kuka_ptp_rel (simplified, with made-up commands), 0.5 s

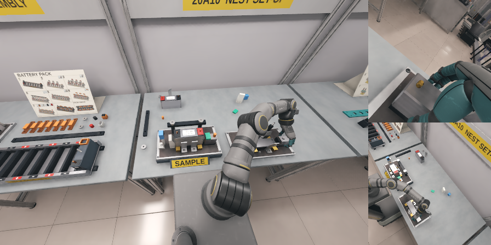R joints 28 73 -53 51 14 84 122, 306 -460 63, -1 -17 -99, -100 -1 1, 54, tips 13 6 104, 18 72 105, 3 73 105. Torso joints 577. Base. Head -6 53. Camera 14 150 691, 60 -6 -80, -10 -100 0

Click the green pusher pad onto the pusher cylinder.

PTP_REL {A1 -0.34, A2 -3.13, A3 -1.06, A4 -0.15, A5 -1.12, A6 2.57, A7 -1.81}
GRIP(46.1)
SET_thumb({thumb_x 0.0, thumb_y 3.8, thumb_z 0.0})
SET_index({index_x 0.0, index_y -2.9, index_z 0.0})
SET_middle({middle_x 1.0, middle_y -2.2, middle_z 0.0})
